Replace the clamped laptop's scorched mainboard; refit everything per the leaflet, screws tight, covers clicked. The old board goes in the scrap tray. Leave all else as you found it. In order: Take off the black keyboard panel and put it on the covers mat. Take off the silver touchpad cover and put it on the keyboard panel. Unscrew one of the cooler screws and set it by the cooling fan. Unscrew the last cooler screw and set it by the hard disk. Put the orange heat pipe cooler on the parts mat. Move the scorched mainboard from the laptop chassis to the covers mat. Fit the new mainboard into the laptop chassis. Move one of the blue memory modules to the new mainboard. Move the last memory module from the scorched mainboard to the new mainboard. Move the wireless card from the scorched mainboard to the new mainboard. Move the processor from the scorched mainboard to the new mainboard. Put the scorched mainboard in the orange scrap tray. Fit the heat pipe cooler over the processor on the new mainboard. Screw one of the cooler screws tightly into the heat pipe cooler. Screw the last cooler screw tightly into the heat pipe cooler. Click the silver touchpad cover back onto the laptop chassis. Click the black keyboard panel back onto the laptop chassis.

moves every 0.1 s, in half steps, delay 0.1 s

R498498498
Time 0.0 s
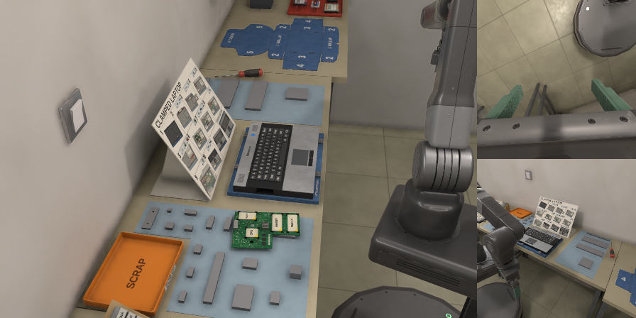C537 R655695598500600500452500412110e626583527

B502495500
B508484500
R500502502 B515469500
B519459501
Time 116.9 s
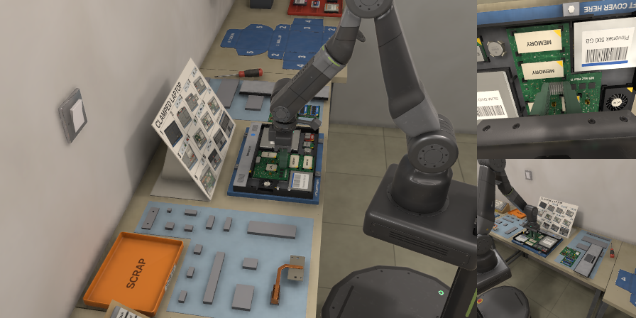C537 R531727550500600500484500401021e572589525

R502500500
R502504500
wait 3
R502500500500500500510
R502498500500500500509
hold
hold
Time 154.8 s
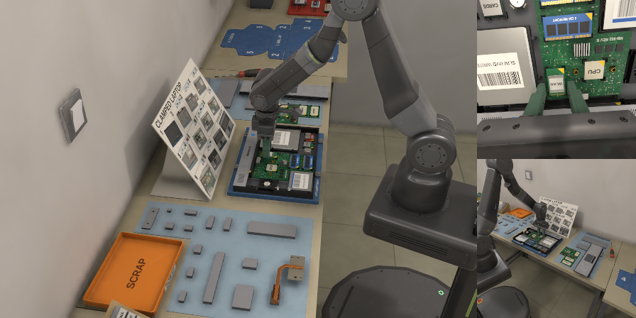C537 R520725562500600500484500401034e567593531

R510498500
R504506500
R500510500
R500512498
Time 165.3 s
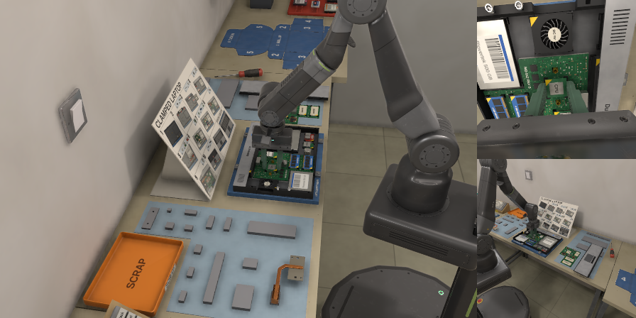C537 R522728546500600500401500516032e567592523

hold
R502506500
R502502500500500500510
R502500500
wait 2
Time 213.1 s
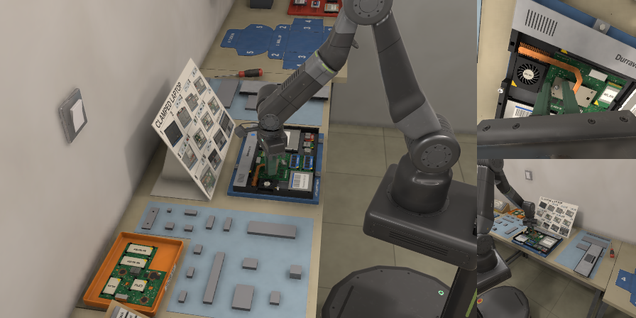C537 R521726539500600500463500593017e569591519

R502496500500392500500
R502498500500390500500
R502500500500390500500
R502500500498392500500
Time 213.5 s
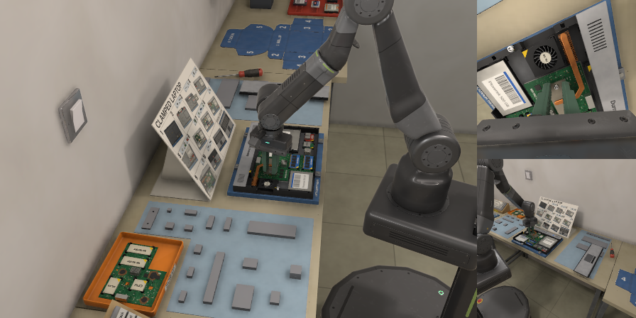C537 R521725539500600500404500527017e569590519

R502498500498392500500
R500498500500392500500
R502498500500392500500
R502500500500390500500
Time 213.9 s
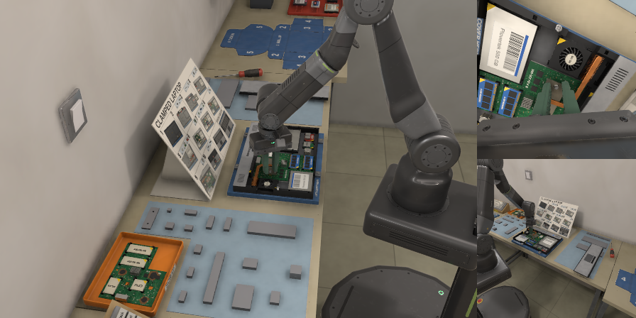C537 R521725539500600500409500458017e569590519

R502500502500390500500
R502498500500392500500
R502498500500392500500
R502498500500392500500
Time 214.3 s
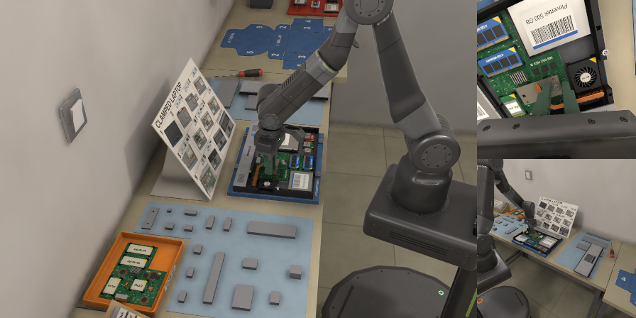C537 R521725539500600500468500405017e569590519

R502500500500392500500
R502500500500390500500
R502500500500390500500
R500498500500392500500
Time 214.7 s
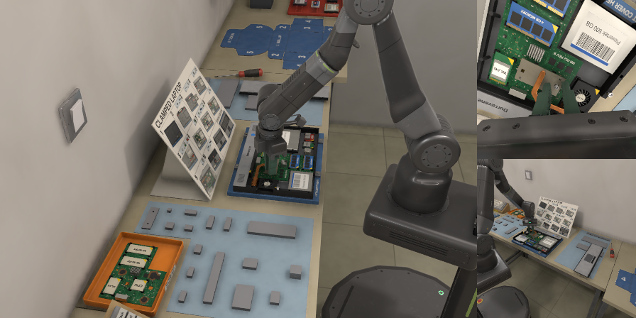C537 R521725539500600500547500412017e569590519

R500498500500392500500
R502498500500392500500
R502498500500392500500
R502498500500390500500
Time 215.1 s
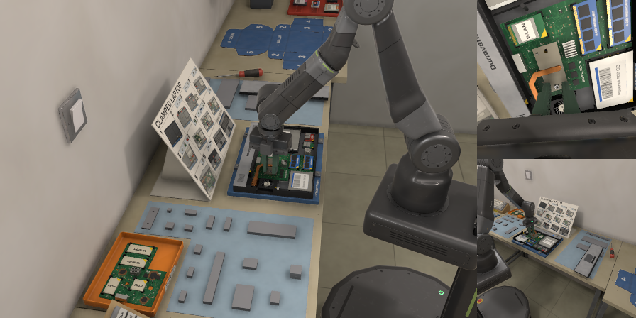C537 R521725539500600500596500473017e569590519

R502500500500390500500
R502500500500392500500
R502500500500392500500
R502500500500390500500
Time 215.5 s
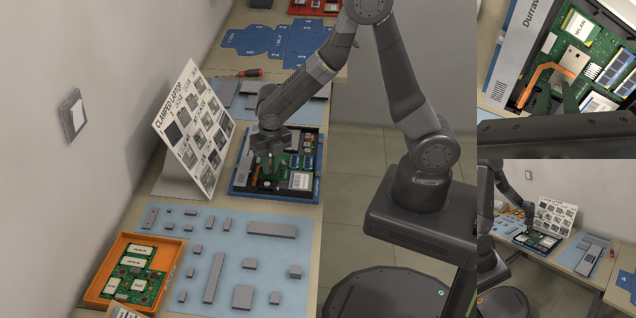C537 R521725539500600500586500552017e569590519

R502500500498398500500
R502500500498436500500
hold
R502500500
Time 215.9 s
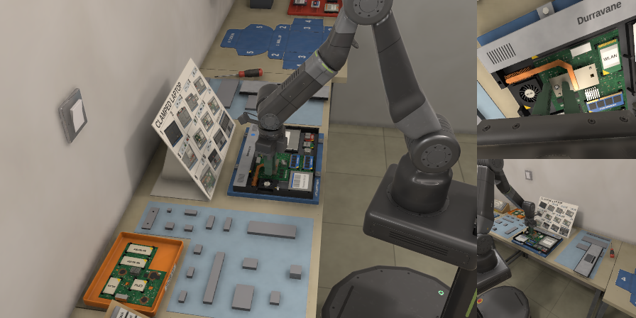C537 R521726539500600500542500591017e569591519

hold
R502500500500500500483
hold
hold
hold
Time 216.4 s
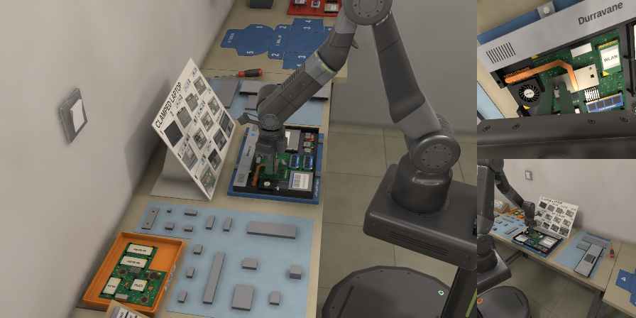C537 R521726539500600500542500591007e569591519

hold
hold
R502498500500524502500
R502498500500564500500
R502498500500592500500
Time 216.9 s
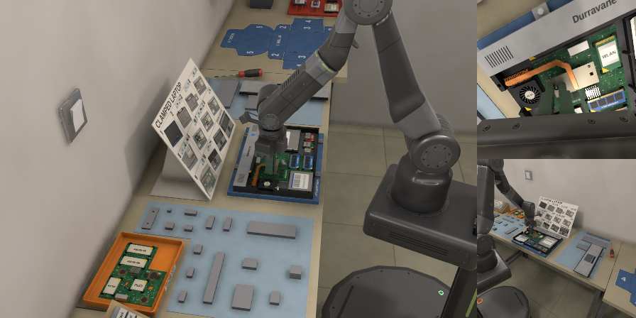C537 R521726539500600500554500584007e569591519

R502498500500602500500
R502498500500604500500
R500498500500604500500
R500498500502604500500
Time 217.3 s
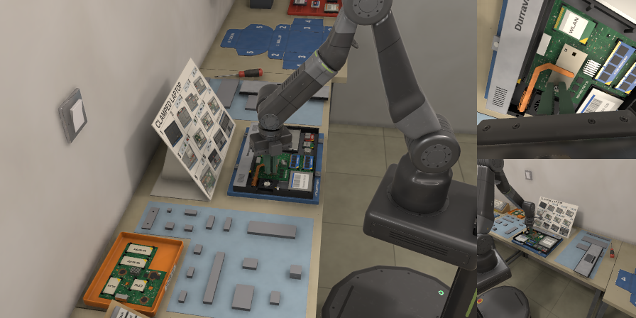C537 R521726539501600499599499515007e569591519

R500498500502604502500
R500498500502604502500
R500498500500604502500
R500498500500604502500
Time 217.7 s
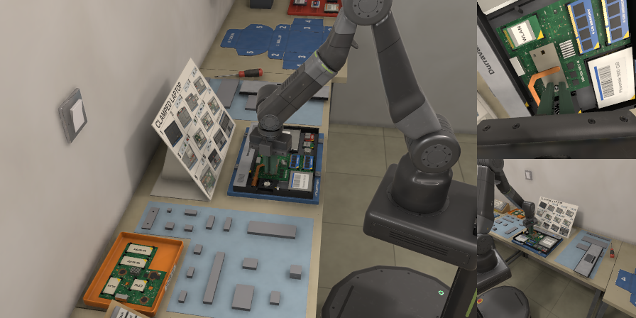C537 R521726539501600500587499450007e569591519

R500498500500604502500
R500498500502604502500
R500498500502604502500
R500498500500602502500
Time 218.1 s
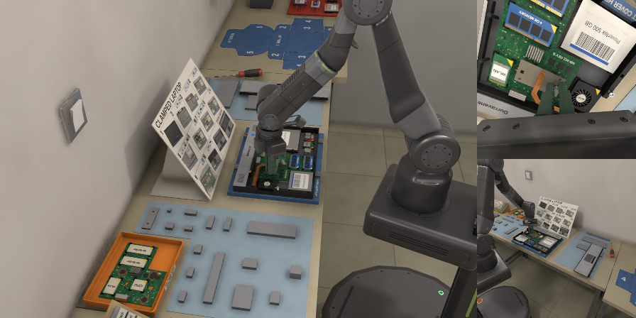C537 R521726539501600500527500404007e569591519

R500498500500602502500
R500498500500604500500
R500498500500604500500
R500498500500582502500
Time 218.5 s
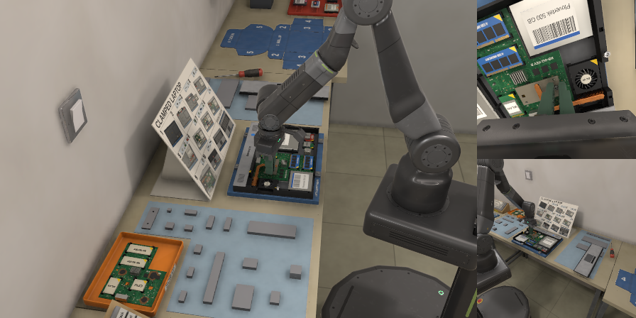C537 R521726539501600500453500412007e569591519

R502498500500540502500
hold
R502498500500502500500
hold
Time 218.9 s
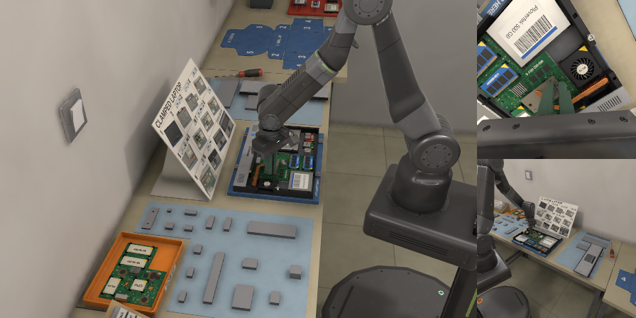C537 R521726539500600500431500428007e569591519

hold
R502498500500500500510
hold
hold
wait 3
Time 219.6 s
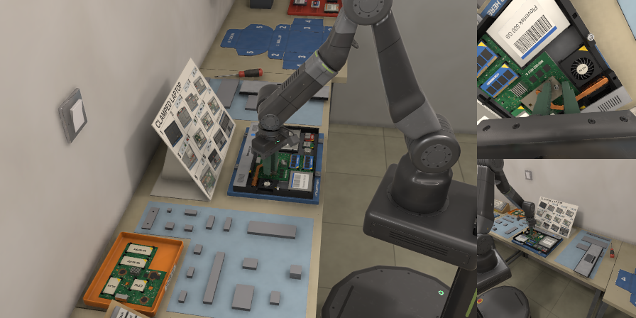C537 R521726539500600500431500428017e569591519

R502500500500476500500
R502500500500434500500
R502500500500404500500
R502500500500394500500
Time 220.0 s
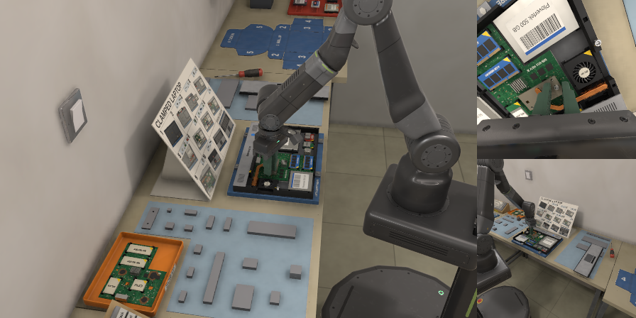C537 R521726539500600500448500414017e569591519

R502500500500394500500
R502498500500394500500
R502498500500416500500
R500498500500458500500
